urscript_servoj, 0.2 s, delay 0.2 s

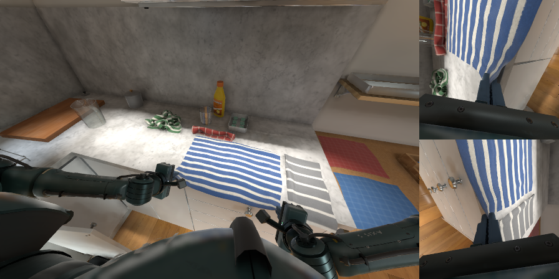R joints 73 44 -126 141 2 -93 29, 342 -174 943, 71 -6 -70, 70 -7 71, 2. L joints 53 66 -96 133 2 -64 -2, 404 223 940, 72 -6 -70, -69 6 -72, 2. Torso joints 497. Base. Head 12 42. Camera 111 17 1432, 73 15 -67, 21 -98 0
servoj([1.2709, 0.7732, -2.2013, 2.4546, 0.0311, -1.6228, 0.5088]) # right
rq_move(251) # right
servoj([0.9181, 1.1510, -1.6680, 2.3282, 0.0301, -1.1181, -0.0357]) # left
rq_move(251) # left
set_torso([0.497])
set_base([0.000, 0.000, 0.0000])
set_head([0.2088, 0.7335])

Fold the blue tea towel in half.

servoj([1.2632, 0.7628, -2.2149, 2.4517, 0.0125, -1.6355, 0.5234]) # right
rq_move(255) # right
servoj([0.9058, 1.1483, -1.6731, 2.3316, 0.0075, -1.1313, -0.0240]) # left
set_head([0.2115, 0.7328])
